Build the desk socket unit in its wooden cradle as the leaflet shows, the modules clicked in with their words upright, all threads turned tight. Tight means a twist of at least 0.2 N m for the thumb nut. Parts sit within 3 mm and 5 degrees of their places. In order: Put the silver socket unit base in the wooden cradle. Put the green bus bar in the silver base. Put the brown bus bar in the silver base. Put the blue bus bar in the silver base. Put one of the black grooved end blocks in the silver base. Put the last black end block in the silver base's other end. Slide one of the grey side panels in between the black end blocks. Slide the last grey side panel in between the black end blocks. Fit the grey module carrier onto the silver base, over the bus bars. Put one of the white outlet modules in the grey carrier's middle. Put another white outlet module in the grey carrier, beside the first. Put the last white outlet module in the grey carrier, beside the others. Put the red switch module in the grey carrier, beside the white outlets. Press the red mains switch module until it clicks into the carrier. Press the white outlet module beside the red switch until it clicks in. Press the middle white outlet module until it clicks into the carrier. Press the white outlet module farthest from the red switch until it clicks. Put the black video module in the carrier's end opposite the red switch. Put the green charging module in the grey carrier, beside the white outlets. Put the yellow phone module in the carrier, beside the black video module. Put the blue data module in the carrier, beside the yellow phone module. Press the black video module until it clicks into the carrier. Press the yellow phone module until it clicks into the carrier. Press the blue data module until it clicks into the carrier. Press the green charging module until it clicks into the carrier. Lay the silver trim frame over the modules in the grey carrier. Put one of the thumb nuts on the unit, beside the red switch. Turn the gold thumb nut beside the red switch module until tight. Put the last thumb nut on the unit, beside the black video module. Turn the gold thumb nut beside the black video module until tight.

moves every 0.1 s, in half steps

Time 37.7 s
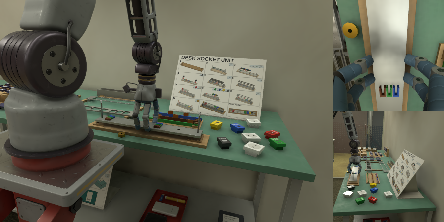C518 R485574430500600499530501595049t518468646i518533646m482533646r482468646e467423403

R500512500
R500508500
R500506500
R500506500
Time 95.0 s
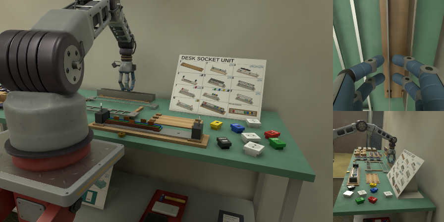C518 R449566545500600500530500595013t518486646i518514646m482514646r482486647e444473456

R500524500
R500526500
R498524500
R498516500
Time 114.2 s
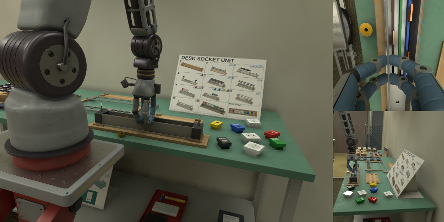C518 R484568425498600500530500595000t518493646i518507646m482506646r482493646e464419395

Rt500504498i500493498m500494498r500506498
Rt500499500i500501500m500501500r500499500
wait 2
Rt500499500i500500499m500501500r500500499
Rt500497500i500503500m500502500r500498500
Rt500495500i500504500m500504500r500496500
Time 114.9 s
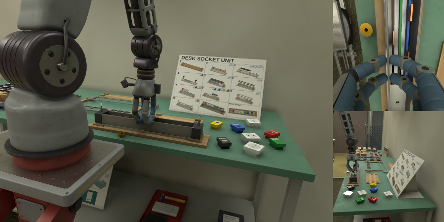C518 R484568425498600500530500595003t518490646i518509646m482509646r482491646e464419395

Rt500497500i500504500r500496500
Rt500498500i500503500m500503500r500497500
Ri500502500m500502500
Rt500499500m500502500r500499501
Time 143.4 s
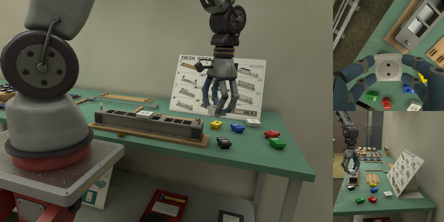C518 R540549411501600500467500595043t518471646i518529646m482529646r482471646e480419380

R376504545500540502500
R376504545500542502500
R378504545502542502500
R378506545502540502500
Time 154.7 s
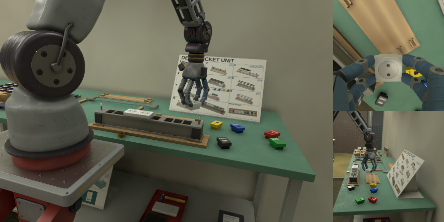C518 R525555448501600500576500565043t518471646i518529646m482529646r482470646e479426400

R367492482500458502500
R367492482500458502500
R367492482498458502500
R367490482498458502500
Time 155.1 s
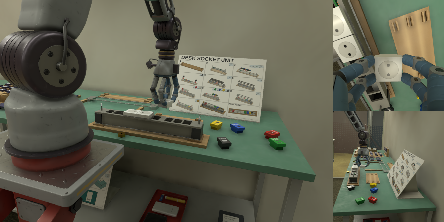C518 R498553444500600500553500585043t518471646i518529646m482529646r482470646e464418395

R369492482500464502500
R371492481500470502500
R381498483500478502500
R397504488500486500500
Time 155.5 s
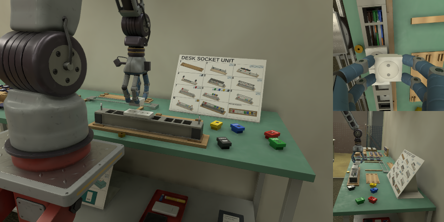C518 R472552440500600500533500594043t518471646i518529646m482529646r482470646e451414388

R421512491500494502500
R450520495500498502500
R474522498
hold
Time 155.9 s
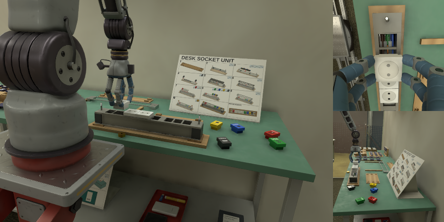C518 R461555439500600500530500595043t518471646i518529646m482529646r482470646e447414389

hold
hold
hold
R500510500
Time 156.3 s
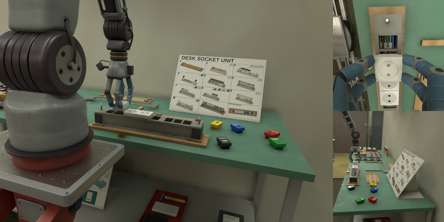C518 R460556439500600500530500595043t518471646i518529646m482529646r482470646e447414390

R500520500500498500500
R500524500
R500520500
R500518500
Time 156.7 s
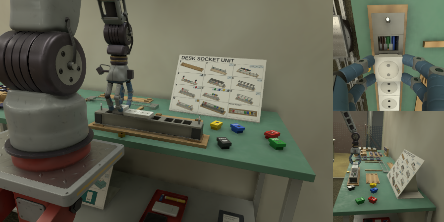C518 R460560439500600500529500596043t518471646i518529646m482529646r482470646e448415394

R500516500
R500514500
R500510502
hold
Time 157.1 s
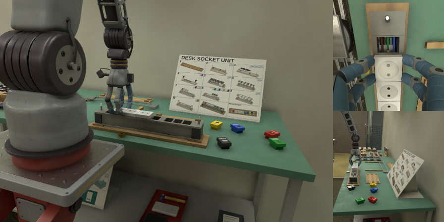C518 R460563439500600500529500596043t518471646i518529646m482529646r482471646e449417397

R500502500
hold
hold
R500500500
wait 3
Rt500509498i500488497m500488497r500512497
R500502500t500501500i500498500m500498500r500502500
Rt500499500i500501500m500501500r500499500
hold
Rt500499500r500499500
Rt500499500i500501500m500501500
Rt500496500i500504500m500504500r500496500
Rt500494500i500506500m500507500r500494500
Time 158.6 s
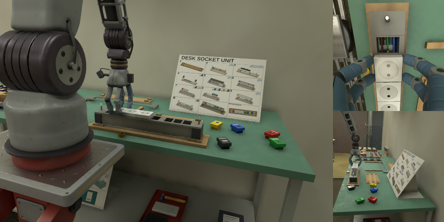C518 R460563439500600500529500596049t518468646i518532646m482532646r482468646e449417397

Rt500495500m500505500
Ri500503500r500497500
hold
hold
R500494500
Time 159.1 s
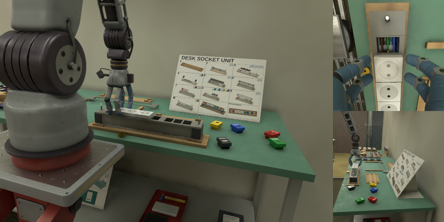C518 R460563439500600500529500596058t518463646i518537646m482537646r482463646e449417397

R502478500
R512464499
R538460498500502500500
R568466494498506498500
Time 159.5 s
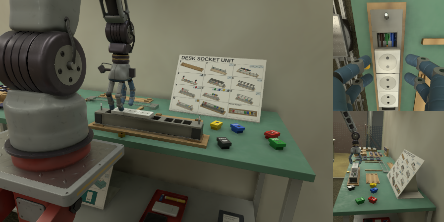C518 R463557439500600500530500595058t518463646i518537646m482537646r482463646e449414391

R596478490498510494500
R616490489496514492500
R625500487495518490500
R628504489495520486500
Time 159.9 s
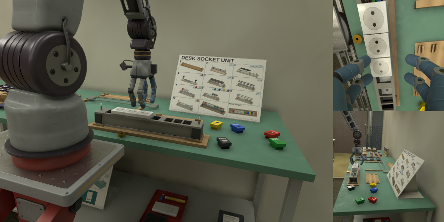C518 R485554436503600498538501592058t518463646i518537646m482537646r482463646e456415390

R628504489493522484500
R630504489493524486500
R630502489493524486500
R630502489491524486500
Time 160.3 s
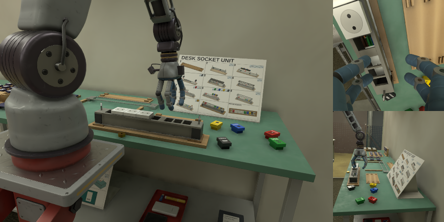C518 R511555434511599492553501585058t518463646i518537646m482537646r482463646e467419393

R630504489491524486500
R630504489491524486500
R630504491491522486500
R630504491489522487500
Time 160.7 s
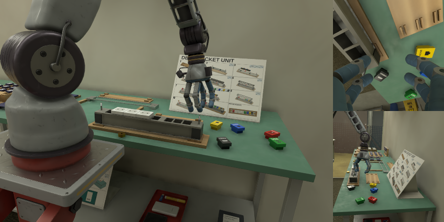C518 R537555432517597484566501575058t518463646i518537646m482537646r482463646e480425398

R630504489489522489500
R628504491489524489500
R628504491489524489500
R630504491489522489500
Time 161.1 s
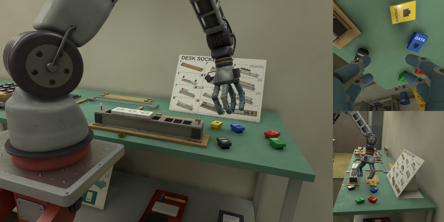C518 R563556429520594474577501563058t518463646i518537646m482537646r482463646e494435402

R630504489489522491500
R628508489490520493500
R622512489492516492500
R610522490494512494500
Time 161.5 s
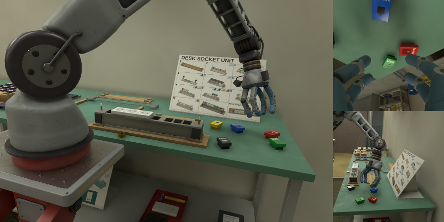C518 R589557427520591464586501552058t518463646i518537646m482537646r482463646e509451405

R586538493496506496500
R560550495498504496500
R530546498
R512534499500500498500
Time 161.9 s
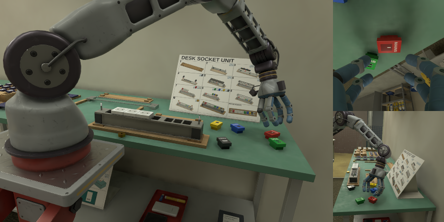C518 R602565426521590462588500548058t518463646i518537646m482537646r482463646e518464407

R502518500
hold
R500500500
hold
hold
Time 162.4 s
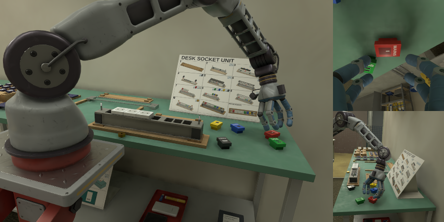C518 R603568426521590462587500549058t518463646i518537646m482537646r482463646e519466407

R500510500
R500524500
R500530500
R500526500
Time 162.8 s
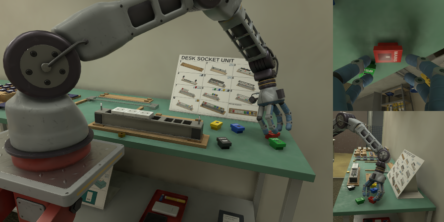C518 R603572426521590462587500549058t518463646i518537646m482537646r482463646e520467408

R500516500
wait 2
Rt500501500i500499500m500499500r500501500
Rt500504500i500496500m500496500r500504500
Rt500505500i500495500m500495500r500505500
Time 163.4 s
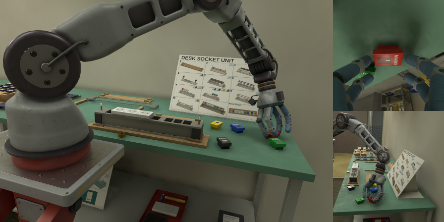C518 R603573426521590462587500549056t518464646i518536646m482536646r482464646e520469408

Rt500505500i500495500m500495500
Rt500505500i500495500m500495500r500504500
Rt500505500i500495500m500495500r500504500
Rt500505500i500495500m500495500r500504500
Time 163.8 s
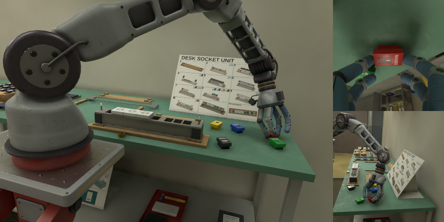C518 R603573426521590462587500549045t518470647i518531647m482529646r482470646e520469408

Rt500499500i500501500m500495500r500504500
Rm500495500r500504500
Rm500495500r500504500
Rm500495500r500504500
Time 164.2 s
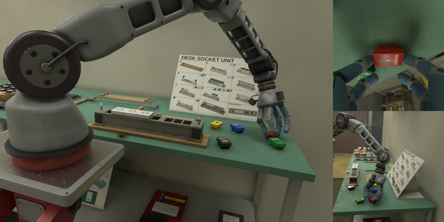C518 R603573426521590462587500549048t518469647i518532647m482523646r482474646e520469408

Rm500495500r500504500
Rm500495500r500504500
Rm500495500r500504500
Rm500495500r500504500
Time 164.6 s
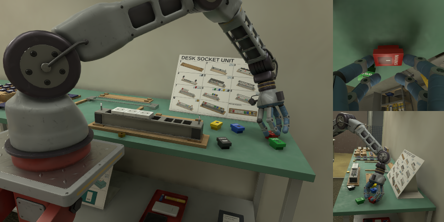C518 R603573426521590462587500549048t518469647i518532647m482519646r482478646e520469408

Rm500495500r500504500
Rm500495500r500504500
Rm500495500r500504500
Rm500495500r500504500
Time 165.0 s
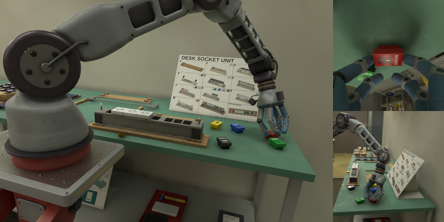C518 R603573426521590462587500549048t518469647i518532647m482512647r482483646e520469408

Rm500495500r500504500
Rm500495500r500504500
Rm500495500r500504500
Rm500495500r500504500
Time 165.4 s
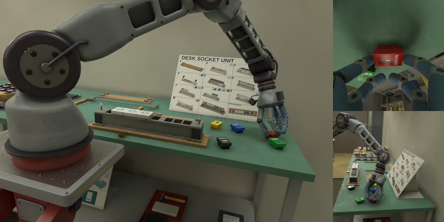C518 R603573426521590462587500549048t518469647i518532647m482507647r482487646e520469408

Rr500504500
Rr500504500
Rr500504500
Rr500504500
Rr500505500
Rt500503499i500496499m500495498r500504498
Rt500510498i500485497m500485493r500513494
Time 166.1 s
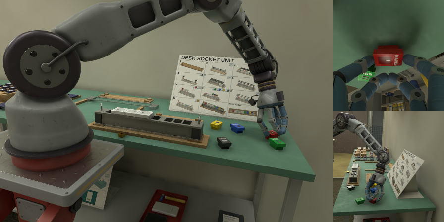C518 R603573426521590462587500549047t518469646i518532646m482505647r482492647e520469408

Rt500502500i500498500m500499499r500504499
Rt500505499i500493499m500491496r500509497
Rt500512497i500483496m500482490r500518491
Rt500519494i500473491m500473483r500526484
hold
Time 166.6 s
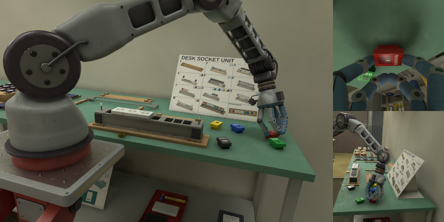C518 R603573426521590462587500549042t518471646i518529646m482504646r482494646e520469408

Rt500519494i500473491m500473484r500526485
hold
R498486500
R498468500
R490442501500496500500
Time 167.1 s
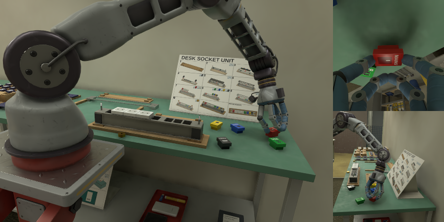C518 R603570426521590462587500549042t518471646i518529646m482504646r482494646e520467408

R478426503500494500500
R444422507500490500500
R410434509500486500500
R383454513500482500500
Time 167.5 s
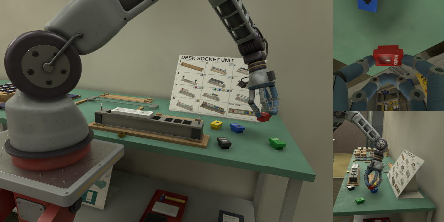C518 R589555427525590464583500556042t518471646i518529646m482504646r482494646e510452405

R371476513498480502500
R365492516498480502500
R365494514500478502500
R365494514500478502500
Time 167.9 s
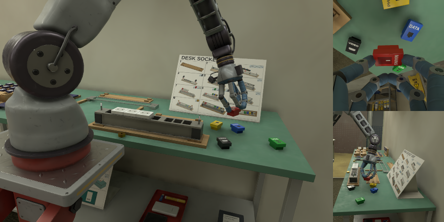C518 R566553429529590467575500566042t518471646i518529646m482504646r482494646e493436404

R363494514500478502500
R363496516500480500500
R365494514500480502500
R365496514500478502500
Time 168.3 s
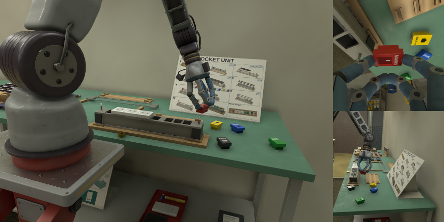C518 R535552432534590472562500578042t518471646i518529646m482504646r482494646e476426402

R365494514500478502500
R363496514500478502500
R365494514500478502500
R365494514500478502500
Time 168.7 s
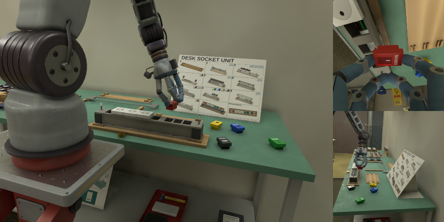C518 R508551435538590478549500587042t518471646i518529646m482504646r482494646e460419399

R365496516500478502500
R363496516500480502500
R363496516500482502500
R365496514500484502500
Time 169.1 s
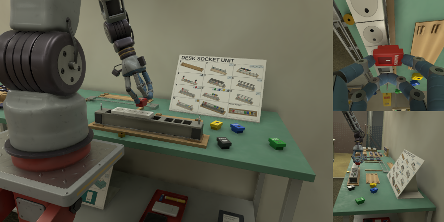C518 R480550438541590484536500593042t518471646i518529646m482504646r482494646e447416396

R369496514500486502500
R383502515500490502500
R401510514
R430520510
